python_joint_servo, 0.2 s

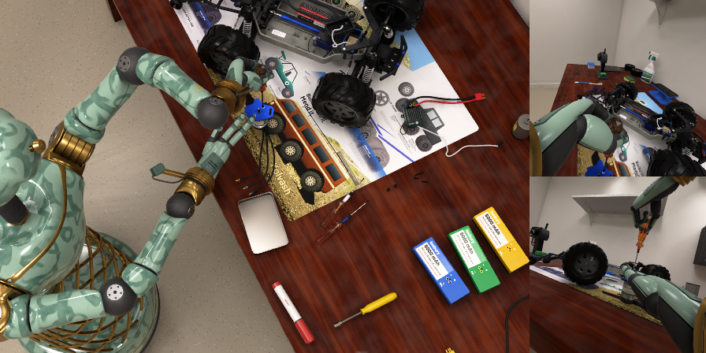R joints 88 -23 88 60 74 14 -131, 333 321 775, -21 69 -69, 58 65 48, 25, tips 46 87 63, 22 120 81, 4 129 85. L joints 147 42 54 78 -111 -116 163, 418 407 959, 63 48 -61, 69 -71 15, 0, tips 13 -35 103, 15 -42 104, 6 -39 51. Torso joints 421. Camera 682 -334 2443, -13 34 -93, 95 31 -2
right.servo_j([1.533, -0.397, 1.542, 1.045, 1.298, 0.238, -2.286])
right.gripper.move(0.025)
right.move_thumb(0.046, 0.087, 0.063)
right.move_index(0.022, 0.120, 0.081)
right.move_middle(0.004, 0.129, 0.085)
left.servo_j([2.564, 0.726, 0.945, 1.364, -1.929, -2.031, 2.837])
left.gripper.move(0.000)
left.move_thumb(0.013, -0.035, 0.103)
left.move_index(0.015, -0.042, 0.104)
left.move_middle(0.006, -0.039, 0.051)
torso.move(0.421)

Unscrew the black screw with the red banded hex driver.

right.servo_j([1.534, -0.399, 1.541, 1.041, 1.310, 0.240, -2.293])
right.gripper.move(0.024)
right.move_middle(0.002, 0.125, 0.089)
left.servo_j([2.543, 0.624, 0.846, 1.232, -1.849, -2.036, 2.903])
left.move_thumb(0.017, -0.066, 0.084)
left.move_index(0.020, -0.017, 0.088)
left.move_middle(0.005, -0.038, 0.053)
